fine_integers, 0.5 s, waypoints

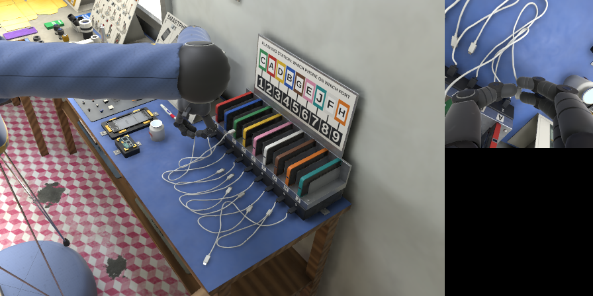R 707 -254 78, 2 3 -100, -53 84 1, 1, tips 0 -14 159, 15 5 160, -15 13 161. Base. Camera 107 -1206 1001, 45 60 -66, 81 -59 1
70713,-25418,7758,-8658,29869,345,66,0,-1425,15859,1517,521,16013,-1517,1263,16113,0,0,0

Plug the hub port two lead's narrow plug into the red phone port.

72611,-24423,12377,-4376,30378,777,0,0,-553,15349,1517,-122,15632,-1517,346,15596,-1,3,3
